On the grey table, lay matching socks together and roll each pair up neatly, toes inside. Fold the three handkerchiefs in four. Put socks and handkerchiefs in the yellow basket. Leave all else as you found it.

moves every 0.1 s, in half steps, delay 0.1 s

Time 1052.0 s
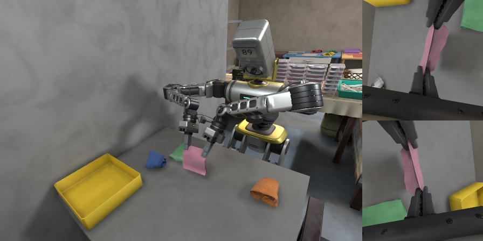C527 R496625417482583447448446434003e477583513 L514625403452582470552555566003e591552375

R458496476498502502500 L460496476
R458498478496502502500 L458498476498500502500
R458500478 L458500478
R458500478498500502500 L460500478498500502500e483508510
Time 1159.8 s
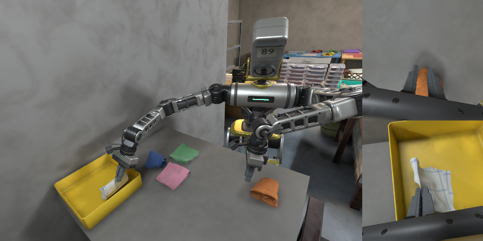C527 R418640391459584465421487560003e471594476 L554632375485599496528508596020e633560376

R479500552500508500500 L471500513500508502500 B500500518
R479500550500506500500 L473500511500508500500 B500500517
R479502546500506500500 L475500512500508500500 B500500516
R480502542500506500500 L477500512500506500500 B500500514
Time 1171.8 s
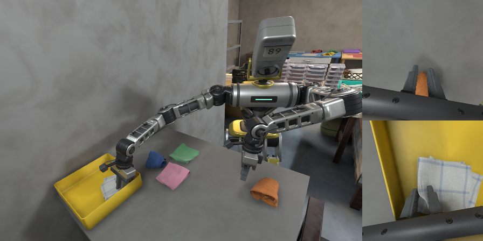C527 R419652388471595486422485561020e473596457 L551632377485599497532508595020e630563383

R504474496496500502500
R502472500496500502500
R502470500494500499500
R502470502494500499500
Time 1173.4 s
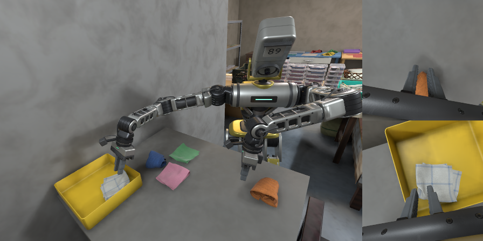C527 R421629393467591475428493570020e470589471 L551632377485599497532508595020e630563383

R513482507498506500500
R515482510498508500500
R519482508496508500500
R521484508496508500500
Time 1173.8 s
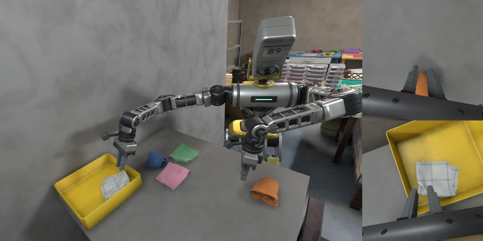C527 R424625395467591475432495573020e469587475 L551632377485599497532508595020e630563383

R523484508498506498500
R527486507498506498500
R527486507496508500500
R529488507496508500500
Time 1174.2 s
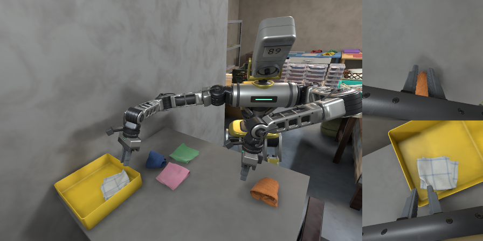C527 R429621396466590474436498577020e469585478 L551632377485599497532508595020e630563383

R531488507498506498500
R526492505498504498500
R516494502
R506498501500502500500
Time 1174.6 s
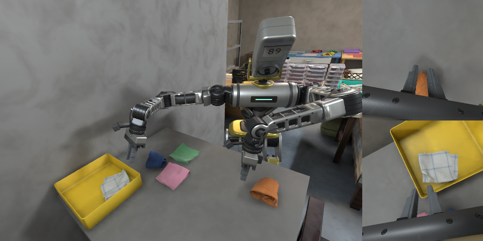C527 R435619398465590474440500580020e469584481 L551632377485599497532508595020e630563383

hold
hold
hold
R494500501500502500520
R483502504500504500500
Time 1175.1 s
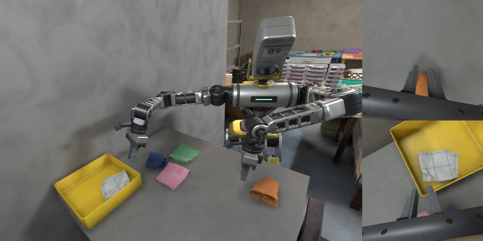C527 R436618398465590474440500580020e469584481 L551632377485599497532508595020e630563383

R469502507498508502500
R457504508498512504500
R453508507498514504500
R455510508500514504500
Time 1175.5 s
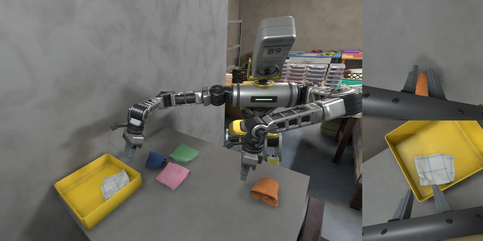C527 R430619399462589475445500584040e469584481 L551632377485599497532508595020e630563383

R457512508500516504500
R457512508498516504500
R457514508498514504500
R461516506500514504500
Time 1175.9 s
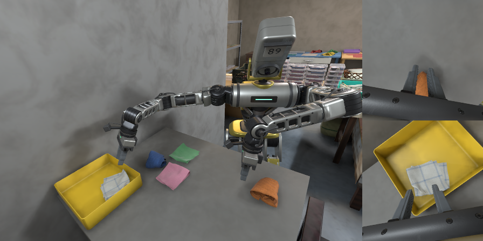C527 R420621401458588479455500589040e469586479 L551632377485599497532508595020e630563383

R463518506500514504500
R463520506498514504500e499502488
R465520507498514504500e499498488
R467520505498514504500e501504488
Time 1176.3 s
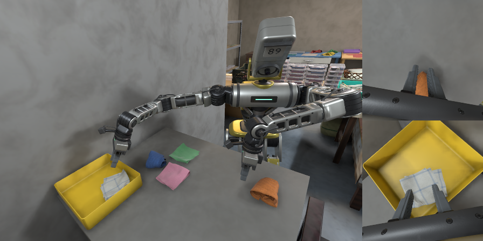C527 R412625402453587483465499593040e469587476 L551632377485599497532508595020e630563383

R469520505500514502500
R471522505500514502500
R473522505498514504500
R475524508500514504500
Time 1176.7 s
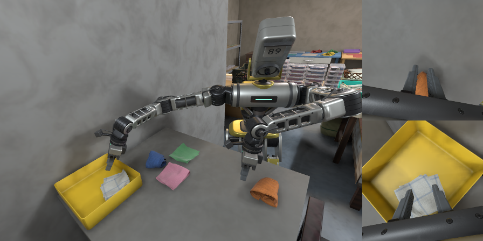C527 R405630403450586487475500597040e470588472 L551632377485599497532508595020e630563383

R478526504500514504500
R478530502500514504500
R481534504500514502500
R481538504500514502500
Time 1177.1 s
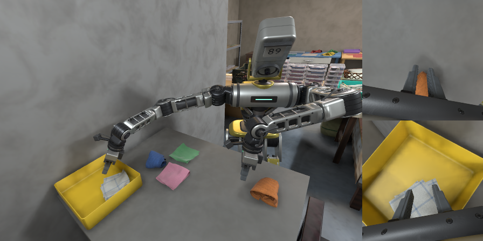C527 R400635404447584492485500599040e470591468 L551632377485599497532508595020e630563383

R484540502500514502500
R484540502500514504500
R481540504500512504500
R481538504500510502500
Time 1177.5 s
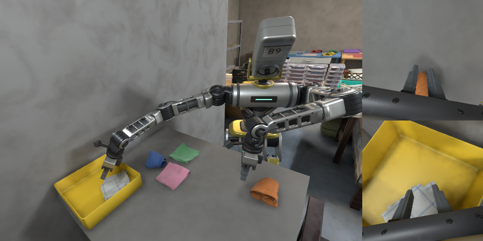C527 R397643405445584497494500600040e472594463 L551632377485599497532508595020e630563383

R480536504500508500500
R478532502
R484524502
R490514501
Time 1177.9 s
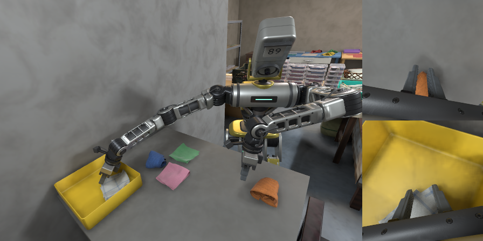C527 R392652406444583501501500600040e474597455 L551632377485599496532508595020e630563383

R494506501
hold
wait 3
R502504500
R504506500
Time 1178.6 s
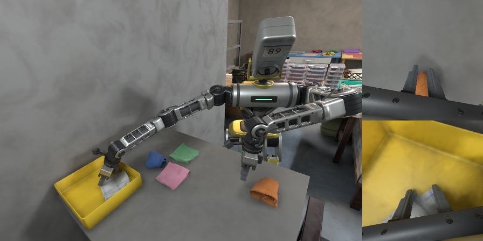C527 R390654406444583501501500600040e475598452 L551632377485599497532508595020e630563383

hold
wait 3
R502506500
hold
hold
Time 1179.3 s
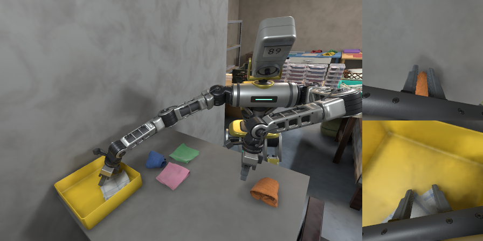C527 R391654406444583500501500600040e475598453 L551632377485599497532508595020e630563383

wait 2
R502506498500500500494
R502506496
R503506492
R503506492502498498494
R505506490
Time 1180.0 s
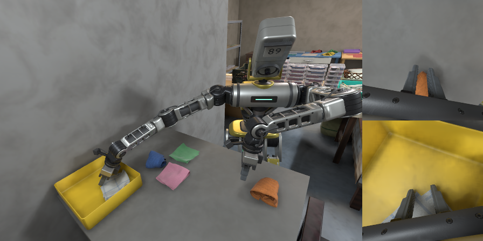C527 R391654406443582500501501600034e475598453 L551632377485599496532508595020e630563383

R503506492500500498494
R503506490
R503506490500500500494
R503506490
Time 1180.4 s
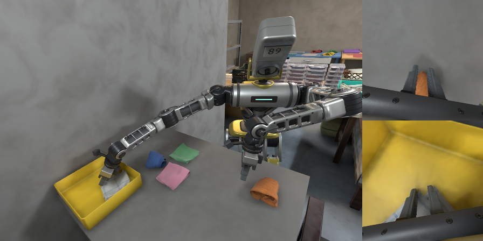C527 R391654404444583500501501600022e476598451 L551632377485599496532508595020e630563383

R503506492502500498497
R503508492
R503508490
R503506492
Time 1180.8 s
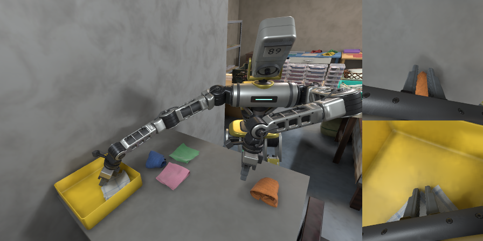C527 R392654402444583500501500600012e477598448 L551632377485599496532508595020e630563383

hold
hold
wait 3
R500496498
R502490498
